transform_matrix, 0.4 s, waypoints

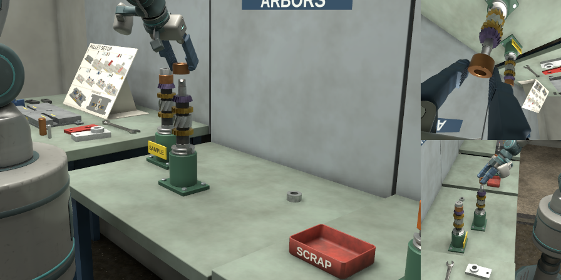R 498 161 336, 49 41 -77, -65 76 0, 42. Base. Camera -21 -1020 473, 45 85 -26, 88 -47 0
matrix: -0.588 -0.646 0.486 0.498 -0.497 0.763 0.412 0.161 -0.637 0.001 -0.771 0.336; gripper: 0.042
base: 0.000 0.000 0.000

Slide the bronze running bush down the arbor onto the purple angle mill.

matrix: -0.587 -0.646 0.487 0.501 -0.498 0.763 0.411 0.163 -0.638 -0.002 -0.770 0.330; gripper: 0.032
